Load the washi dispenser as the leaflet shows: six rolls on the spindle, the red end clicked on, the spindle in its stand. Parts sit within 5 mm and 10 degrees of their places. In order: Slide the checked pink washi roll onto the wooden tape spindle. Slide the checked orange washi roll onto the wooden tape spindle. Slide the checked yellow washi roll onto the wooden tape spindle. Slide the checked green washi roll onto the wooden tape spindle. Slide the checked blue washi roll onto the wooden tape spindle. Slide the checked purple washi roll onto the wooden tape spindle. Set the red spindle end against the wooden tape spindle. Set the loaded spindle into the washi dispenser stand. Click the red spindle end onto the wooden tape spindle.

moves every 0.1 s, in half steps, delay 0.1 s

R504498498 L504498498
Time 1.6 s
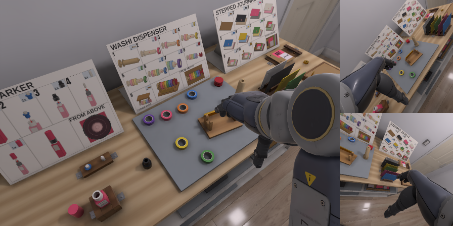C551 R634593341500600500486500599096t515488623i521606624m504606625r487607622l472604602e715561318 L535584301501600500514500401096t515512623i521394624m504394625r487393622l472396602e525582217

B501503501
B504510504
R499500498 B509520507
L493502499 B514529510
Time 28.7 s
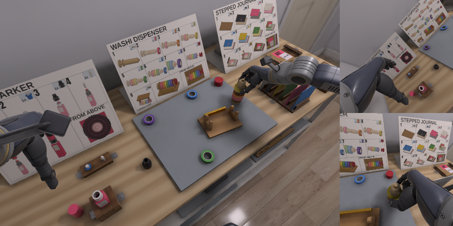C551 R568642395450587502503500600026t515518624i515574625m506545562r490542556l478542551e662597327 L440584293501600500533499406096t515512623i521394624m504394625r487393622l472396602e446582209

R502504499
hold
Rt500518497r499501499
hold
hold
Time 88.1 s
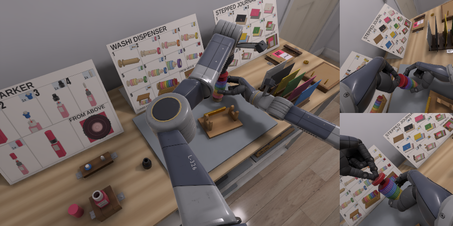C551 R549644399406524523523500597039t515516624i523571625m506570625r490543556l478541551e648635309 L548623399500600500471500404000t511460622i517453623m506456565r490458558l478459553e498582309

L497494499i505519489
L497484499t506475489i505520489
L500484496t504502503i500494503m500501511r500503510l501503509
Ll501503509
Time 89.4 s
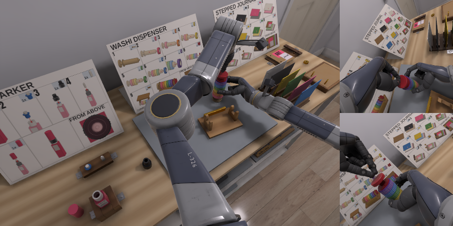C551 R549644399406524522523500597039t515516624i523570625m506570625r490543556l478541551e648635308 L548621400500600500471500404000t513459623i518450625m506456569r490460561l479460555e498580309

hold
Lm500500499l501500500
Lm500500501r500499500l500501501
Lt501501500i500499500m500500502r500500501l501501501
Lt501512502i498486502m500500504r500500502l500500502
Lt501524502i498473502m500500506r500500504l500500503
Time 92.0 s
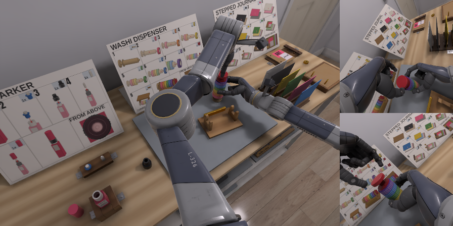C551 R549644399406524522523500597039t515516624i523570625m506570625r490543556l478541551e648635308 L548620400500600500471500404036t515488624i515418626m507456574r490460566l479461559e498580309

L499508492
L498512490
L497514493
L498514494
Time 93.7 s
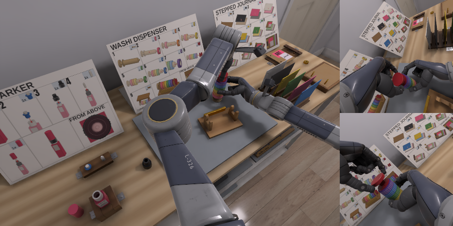C551 R549644399406524522523500597039t514516624i523570625m506570625r490543556l478541551e648635308 L548626398500600500471500404026t515482625i515426626m507456574r490460566l479461559e496583309

Lt500500499i500502500
Lt500494499i500508498m500500499r500500499
L498496496t501487497i501514496m500500497r500500497l500500498
L498494496t501482496i502518495
L499492498i502516496m500500497r500500497l501500497
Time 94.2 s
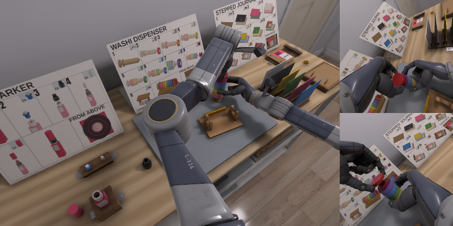C551 R549644399405524522523500597039t514516624i523570625m506570625r490543556l478541551e648635308 L548626398500600500471500404023t515481624i515430625m507456573r490460565l479461559e496583309

L501490497t501482497i502517496m500500497r500500497
L500488496m500500497r500500497l501499497
Lm500500497r500500497
hold
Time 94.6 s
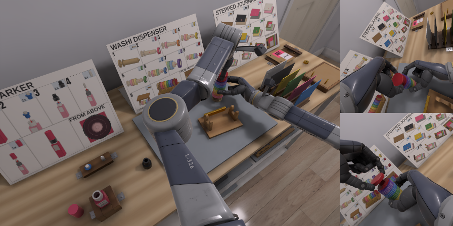C551 R549644399405524522523500597039t515515624i523570625m506570625r490543556l478541551e648635308 L548625398500600499471499404022t515480624i515429625m507456569r490460561l479461555e496582309

Li503518495m500500497r500499497l500500498
hold
Rt503530493 Lm500500497l500499498
hold
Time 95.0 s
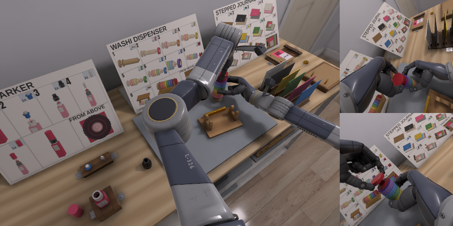C551 R549644399405524522523500597039t515515624i523570625m506570625r490543556l478541551e648635308 L548625398500600500471500404022t515480624i515429625m507456565r491460558l479460553e496582309

Lm500499498r499499499l500499499
hold
L498496496t501487498i502513497r500499499
L498500496t500496499i500505499r501500500
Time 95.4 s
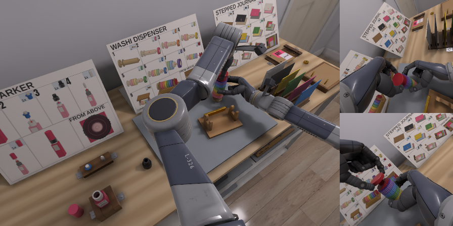C551 R549644399405524522523500597039t516515624i523570625m506569625r490543556l478541551e648635308 L548624398500600500471500404023t515480624i515430625m507455563r490459557l479459552e496582309

L498506496t500501500i500499500m500501501
Lt500502500i500498500r500501501
Lt500503500i500497500
Lt500504500i500496500
L498496496t500510500i500488500m500500505r500500503l500501504
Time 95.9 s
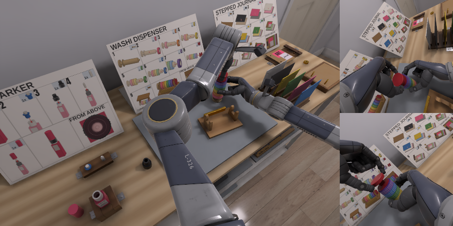C551 R549644399406524522523500597039t516515624i523570625m506569625r490543556l478541551e648635308 L548625398500600500471500404026t515482625i515427626m507456564r491460557l479459551e496583309

L498478496t500508500i500490500m500500506r500501504l500501503
L498458496t500505500m500500506r500500507l500501506
Rt501530493e499500503 L491440489m499500506e493468499
R499494498 L475432478500496500500l500501504e475466491
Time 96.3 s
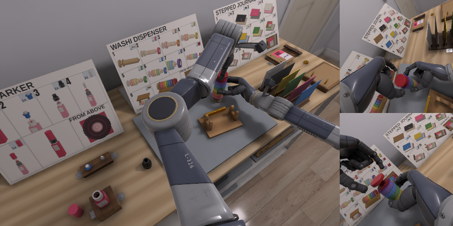C551 R549644399406524522523500597039t516515624i523570625m506569625r490543556l478541551e648635308 L548621398500600500471500404040t515491625i515416626m507456570r491460562l478460555e496581309

R498474496 L446444456500492500500m500500503r499500502l500500502e439478478
R498450496 L420460434500490500500e408488463
R498428494502498495500 L406470423500488500500e398490450
R495420489503496486500e537428552 L404474419499488498500e404494443
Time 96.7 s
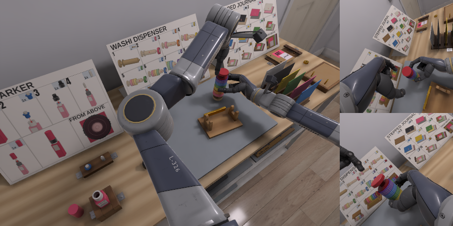C551 R549641399406524522523500597039t514515624i523570625m506569625r490543556l478541551e650633310 L540610392500600500475500403040t515491625i515416626m506457574r490460566l478461559e483575304

R495430478503492472500e543402564 L407476420499488498500e412498437
R495448467507488460500e538384564 L408478422498488501500e421498432
R493472464508486453500e524382557 L406476423498490501500e428498428
R491492463509486450500e507388551 L405476421497490499500e435500424
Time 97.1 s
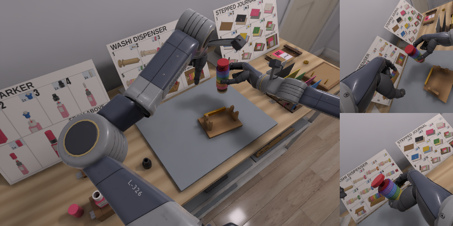C551 R549625395411542518517493598039t514515624i523570625m506569625r490543556l478541551e658613322 L517604373500600501485501401040t515491625i515416626m506457574r490460566l478461559e463574289

R488498462509488450500e494394546 L405474421497488499500e441500419
R490500461509488450500e481400541 L405474421498488501500e449500417
R490500461511488450500e470410537 L405476421498488501500e453506411
R490500461514490451500e458420535 L408478422500488500500e462506412
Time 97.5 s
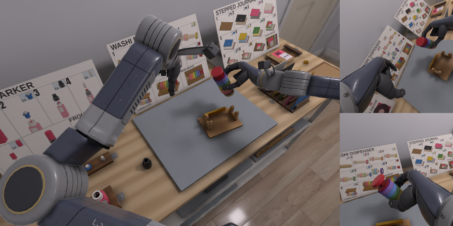C551 R547626387431571515502482598039t514515624i523570625m506569625r490543556l478541551e658590332 L496598356500600500494500400040t515491625i515416626m506457574r490460566l478461559e449574270

R489502459514492452500e451430534 L409478426500488500500e471504412
R488504457517494454500e439440530 L414478430498490501500
R488504457521494452500e432448529 L434482443497492499500
R488506457523496453500e420456527 L457488460497494499500
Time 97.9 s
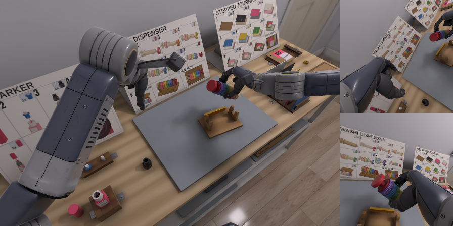C551 R546627378460589521488472595039t514515624i523570625m506569625r490543556l478541551e647575338 L476594339500600501502501400040t515491625i515416626m506457574r490460566l478461559e442575250

R488506457524496455500e413464524 L479492481
R488508457522496456500e408472520
R492522460521496458500e409488515 L502498499
R494536466520498465500e413506511
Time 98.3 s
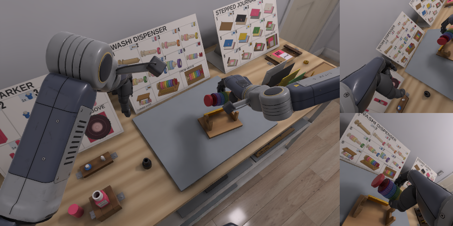C551 R544629369491593537473462588039t514515624i523570625m506569625r490543556l478541551e629566344 L470592334500600500505500400040t515491625i515416626m506457574r490460566l478461559e441575245

R495540478513500479500e440518508
R501538491503500492500e471522504
R503524497
hold
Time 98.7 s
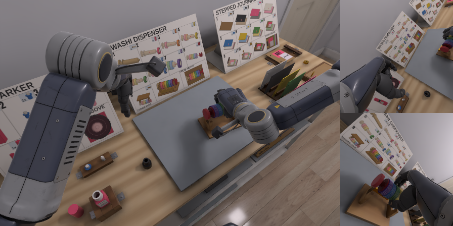C551 R544638365507589546465459584039t514515624i523570625m506569625r490543556l478541551e616569345 L470592334500600499505499400040t515491625i515416626m506457574r490460566l478461559e441575245

hold
R502498499500500500500
Rt504530493
hold
